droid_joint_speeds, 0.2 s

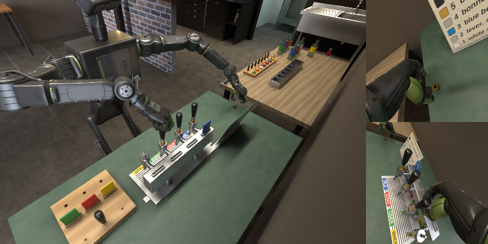R joints 113 37 -107 107 -90 48 -152, 490 -51 1067, 0 1 -100, 71 70 1, 20, tips 14 31 124, 24 68 125, 6 65 125, -10 40 62, -21 40 56. L joints 74 77 -101 65 99 -28 -2, 493 609 851, 0 -1 -100, -98 -21 0, 19, tips 17 -23 106, 17 -70 108, 6 -43 74, -10 -40 66, -22 -39 60. Torso joints 439. Base. Camera 903 -372 1590, -49 54 -69, 72 70 3

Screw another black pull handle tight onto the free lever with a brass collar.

[0.29, -0.27, -0.24, 0.30, -0.89, 0.50, 2.25, 0.95, 0.000, 0.000, 0.000, 0.000, 0.000, 0.000, 0.000, 0.000, 0.000, 0.000, 0.000, -0.006, 0.000, -0.002, -0.007, 0.01, 0.00, 0.00, 0.00, -0.01, -0.01, 0.01, 0.81, 0.000, 0.000, 0.000, 0.000, 0.000, 0.000, 0.000, 0.000, 0.000, 0.000, 0.000, 0.000, 0.000, 0.000, 0.000, -0.003, 0.000, 0.000, 0.00]
